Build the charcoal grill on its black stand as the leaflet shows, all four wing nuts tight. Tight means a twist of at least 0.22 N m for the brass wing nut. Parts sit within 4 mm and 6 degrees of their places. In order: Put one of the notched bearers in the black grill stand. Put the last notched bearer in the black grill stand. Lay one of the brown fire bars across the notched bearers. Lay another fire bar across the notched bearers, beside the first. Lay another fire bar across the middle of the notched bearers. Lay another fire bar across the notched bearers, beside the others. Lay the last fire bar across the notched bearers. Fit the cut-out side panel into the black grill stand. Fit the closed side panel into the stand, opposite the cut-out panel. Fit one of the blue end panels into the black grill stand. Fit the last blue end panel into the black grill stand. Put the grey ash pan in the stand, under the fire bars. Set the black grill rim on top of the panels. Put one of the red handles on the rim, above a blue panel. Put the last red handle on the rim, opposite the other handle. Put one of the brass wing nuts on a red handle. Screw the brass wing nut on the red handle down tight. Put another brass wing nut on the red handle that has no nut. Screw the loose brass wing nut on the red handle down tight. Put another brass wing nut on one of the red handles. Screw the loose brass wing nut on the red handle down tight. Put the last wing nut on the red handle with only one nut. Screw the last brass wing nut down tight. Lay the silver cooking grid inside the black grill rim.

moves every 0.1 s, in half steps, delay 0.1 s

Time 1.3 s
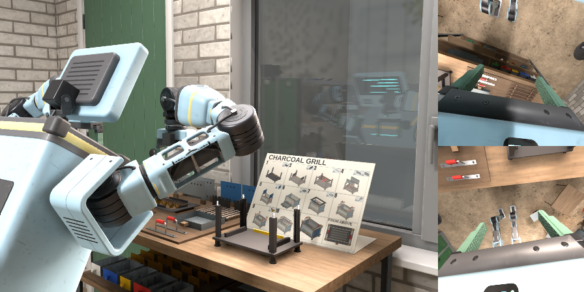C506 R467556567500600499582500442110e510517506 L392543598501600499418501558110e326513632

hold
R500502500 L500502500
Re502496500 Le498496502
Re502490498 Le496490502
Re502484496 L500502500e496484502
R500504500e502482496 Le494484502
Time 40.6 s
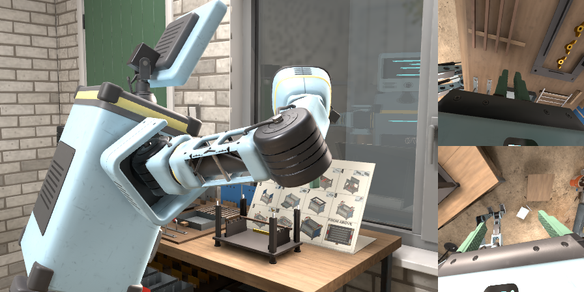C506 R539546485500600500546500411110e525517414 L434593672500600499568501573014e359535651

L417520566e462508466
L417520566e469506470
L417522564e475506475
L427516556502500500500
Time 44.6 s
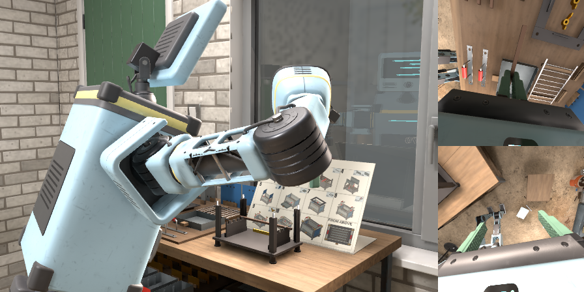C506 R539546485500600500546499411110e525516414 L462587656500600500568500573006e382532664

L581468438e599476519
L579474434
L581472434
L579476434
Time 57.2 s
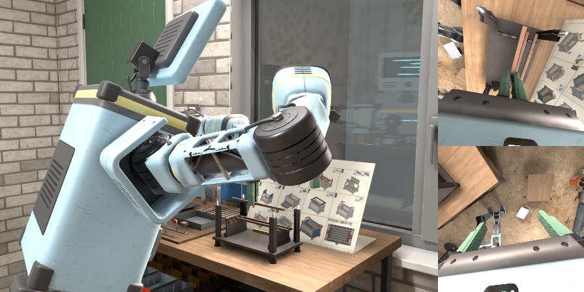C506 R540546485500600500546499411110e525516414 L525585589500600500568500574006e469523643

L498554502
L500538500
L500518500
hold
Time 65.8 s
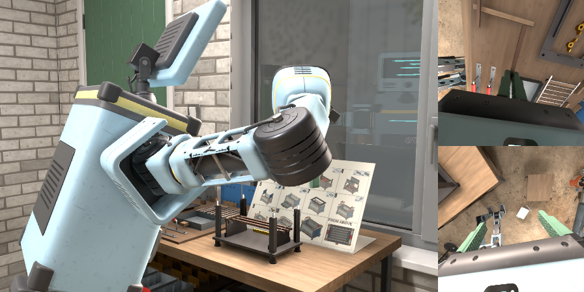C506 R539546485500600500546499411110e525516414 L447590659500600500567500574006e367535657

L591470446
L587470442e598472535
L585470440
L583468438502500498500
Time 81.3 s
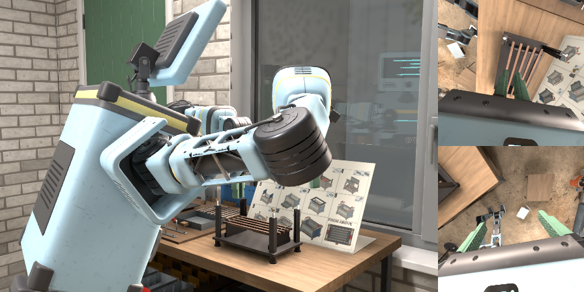C506 R540546485500600500546500411110e525516414 L512576590502600499565500576014e461514649

L433502591500492502500e399508559
L434502589500492500500e395512551
L434504589500492500500e392514543
L432502589500492502500
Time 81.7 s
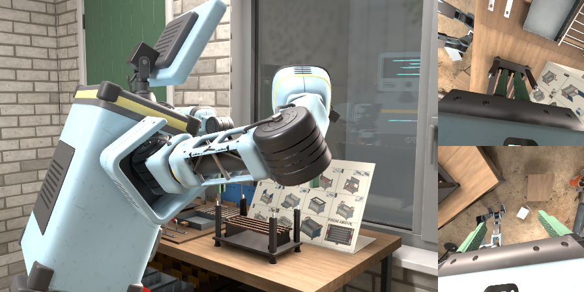C506 R539546485500600500546500411110e525516414 L497577610501600499561500580014e439517662

L432502589500492502500
L430504587500492502500
L430506585500492500500
L430506585500492500500
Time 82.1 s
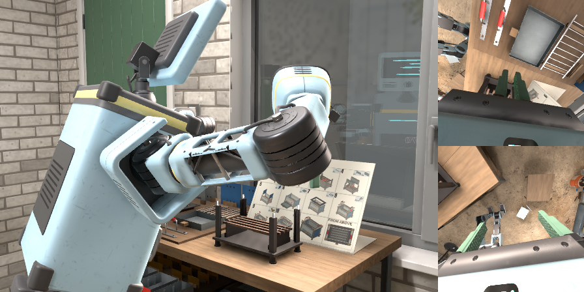C506 R539546485500600500546500411110e525516414 L482577629501600499556500583014e414522668

L428504585500492502500
L428504585502492502500
L426506584502490500500
L426506582500490500500
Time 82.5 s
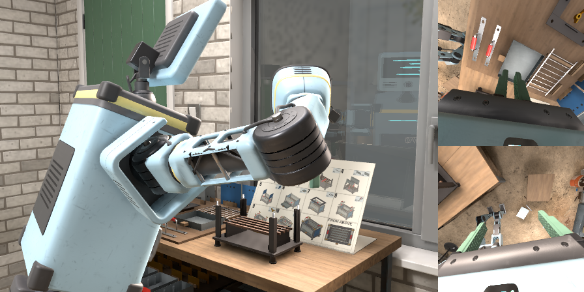C506 R539546485500600500546500411110e525516414 L467578648501600499551500586014e391528666

L424504580500492500500
L422504578502492500500
Re500500498 L420506578502492502500e436528467
L420506578500492502500e446530467
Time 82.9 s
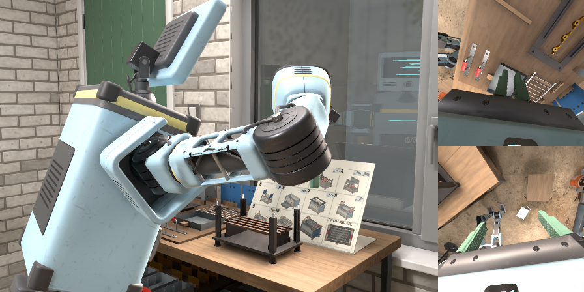C506 R539546485500600500546500411110e525516414 L450579666501600499545500589014e372533660

L420506578500492500500
L418506576502492500500
L418506574502492502500
L416504574502490502500e473516477
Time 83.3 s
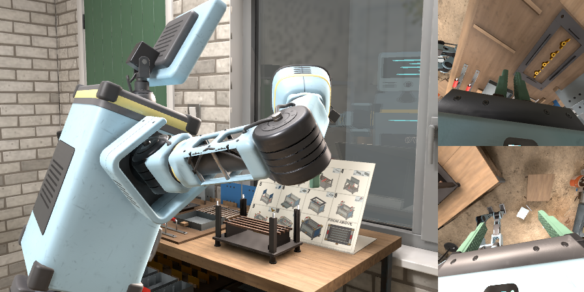C506 R539546485500600500546500411110e525516414 L432581682501600499539500592014e361539652

L414504574500490500500
L414504574500492500500
L414504572502492500500
L414506570502492502500e494502494
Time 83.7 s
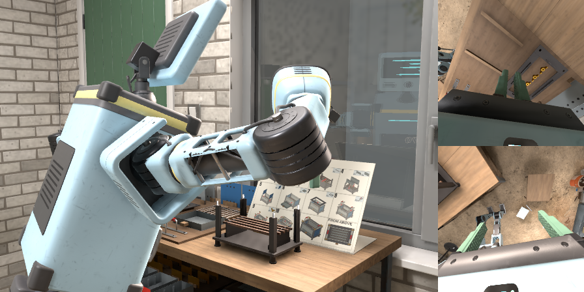C506 R539546485500600500546500411110e525516414 L413581698501600499533501594014e356541648

L412504572502492502500e500502500
L414504572502492500500e504496504
L416504570502492500500e510492508
L433504555502494502500e513492513
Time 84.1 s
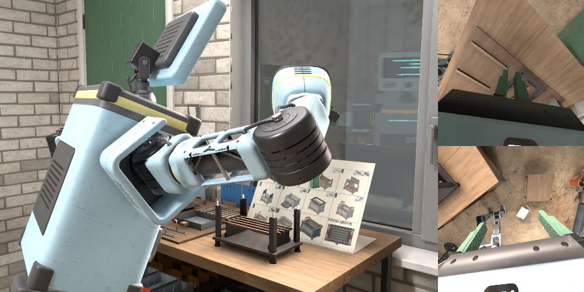C506 R539546485500600500546500411110e525516414 L394582713501600500527500596014e355541648

L454502540502496502500e513494513
L477500523
hold
hold
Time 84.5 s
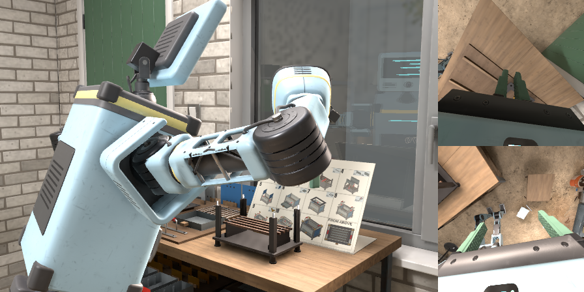C506 R539546485500600500546500411110e525516414 L383583722501600500524500597014e358539650

hold
B499501499
B498505492
B495512479
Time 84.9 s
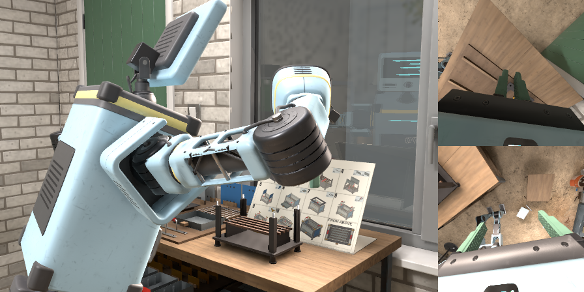C506 R539546485500600500546500411110e525516414 L383583722500600500524500597014e358539650

B491520464
B488527453
B487530448
B487530448
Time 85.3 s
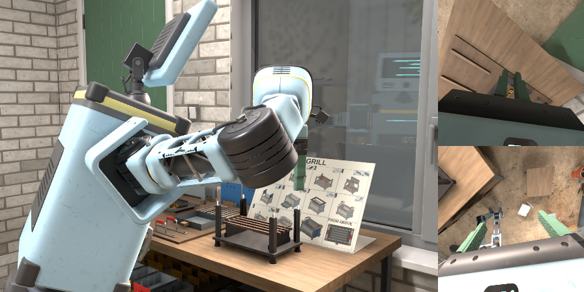C506 R529546480500600500538500407110e507516411 L396583731500600500533500594014e364539661

B488527452
B491522462
B494514476
L502498498500498500500 B497506489
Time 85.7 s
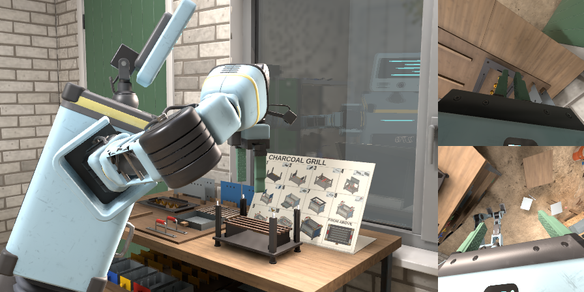C506 R511546475500600500524499403110e481516409 L416583742500600500546500589014e374539678

B496505487
B490512473
B483522455
B478529444
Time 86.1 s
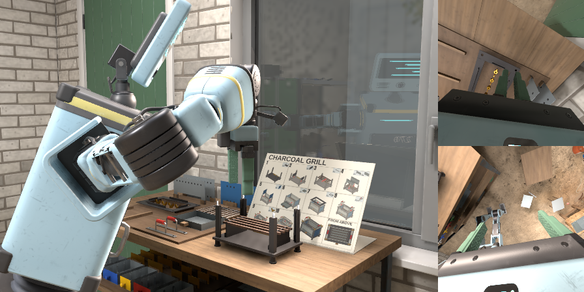C506 R506546471500600500519500402110e470516409 L425582744500600500550500586014e379539683

B476530440
B478527444
B483521456
B490513473
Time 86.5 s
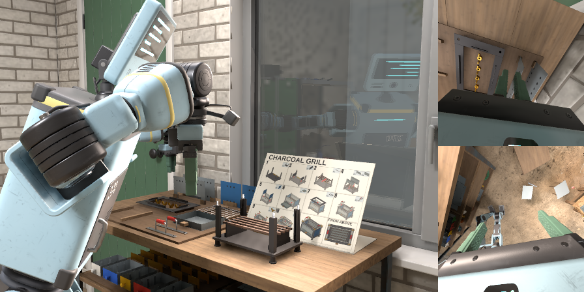C506 R480545468500600499502499400110e436516411 L446583750500600500564500577014e392539696

hold
hold
hold
hold
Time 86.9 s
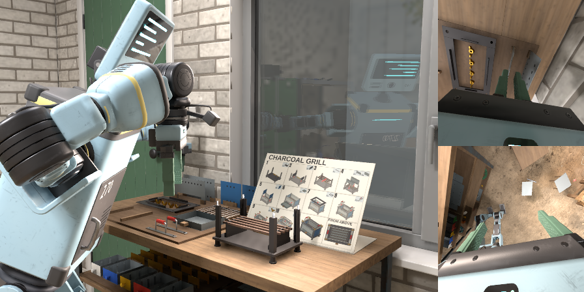C506 R474546467500600499497499400110e426516413 L453583751500600500568500573014e396539700

hold
hold
L500500500
hold
